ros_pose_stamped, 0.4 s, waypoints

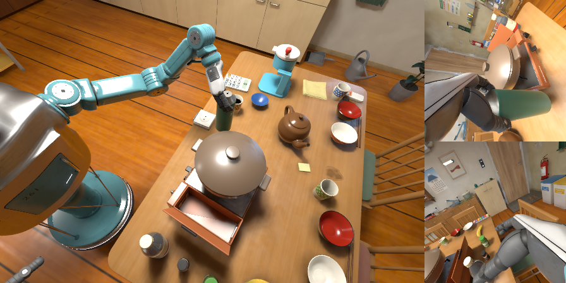R 518 -145 317, 39 79 -47, 84 -51 -18, 96, tips 15 -12 123, 21 106 124, 4 106 125. L 609 502 258, 44 25 -86, -50 87 0, 59, tips 16 -10 125, 21 -85 125, 4 -83 125. Camera 751 18 780, -19 50 -85, 91 42 5
right_pose: {position: {x: 0.5177, y: -0.1449, z: 0.3174}, orientation: {x: -0.770, y: -0.377, z: -0.406, w: 0.317}}
right_gripper: {position: 0.0960}
right_thumb: {thumb_x: 0.0150, thumb_y: -0.0120, thumb_z: 0.1231}
right_index: {index_x: 0.0212, index_y: 0.1056, index_z: 0.1243}
right_middle: {middle_x: 0.0040, middle_y: 0.1063, middle_z: 0.1253}
left_pose: {position: {x: 0.6086, y: 0.5025, z: 0.2578}, orientation: {x: -0.246, y: 0.933, z: 0.070, w: 0.254}}
left_gripper: {position: 0.0594}
left_thumb: {thumb_x: 0.0157, thumb_y: -0.0099, thumb_z: 0.1247}
left_index: {index_x: 0.0210, index_y: -0.0853, index_z: 0.1254}
left_middle: {middle_x: 0.0036, middle_y: -0.0834, middle_z: 0.1253}

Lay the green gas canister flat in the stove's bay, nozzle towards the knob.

right_pose: {position: {x: 0.5171, y: -0.1452, z: 0.3178}, orientation: {x: -0.769, y: -0.378, z: -0.406, w: 0.317}}
left_pose: {position: {x: 0.5055, y: 0.3951, z: 0.3349}, orientation: {x: -0.239, y: 0.934, z: 0.063, w: 0.257}}
left_gripper: {position: 0.0445}
left_thumb: {thumb_x: 0.0171, thumb_y: -0.0424, thumb_z: 0.1185}
left_index: {index_x: 0.0203, index_y: -0.0641, index_z: 0.1226}
left_middle: {middle_x: 0.0040, middle_y: -0.0707, middle_z: 0.1231}
